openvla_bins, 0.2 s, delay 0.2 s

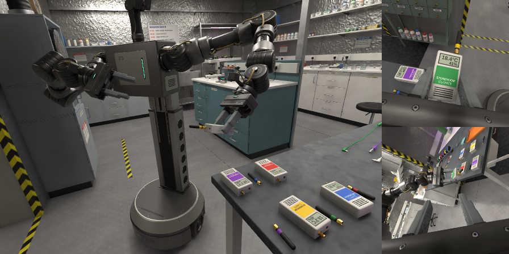R -200 -125 596, 96 26 -11, -28 91 -30, 51. L 90 3 566, -61 76 -21, -44 -10 89, 44. Camera 1223, -7 -93 -35

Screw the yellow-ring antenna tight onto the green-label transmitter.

128 128 128 128 128 128 117 147 130 124 133 99 119 80
